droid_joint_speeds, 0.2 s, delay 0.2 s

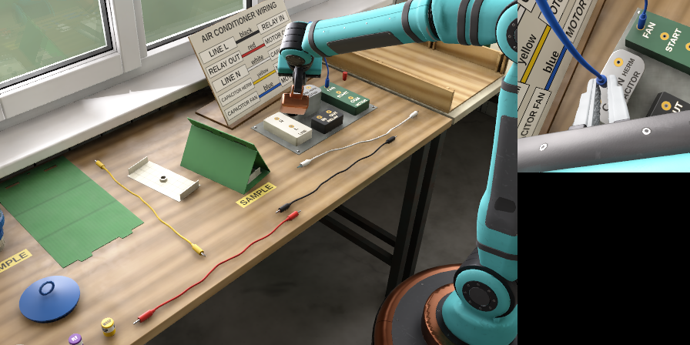R joints 5 1 113 -43 49 -100, 707 -175 109, 31 -55 -77, -87 -50 0, 11. Base. Camera -52 1072 885, 47 -65 -60, -81 -58 0

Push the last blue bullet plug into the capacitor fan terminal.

[0.00, 0.01, -0.01, 0.00, 0.00, 0.00, 1.00, 0.000, 0.000, 0.00]
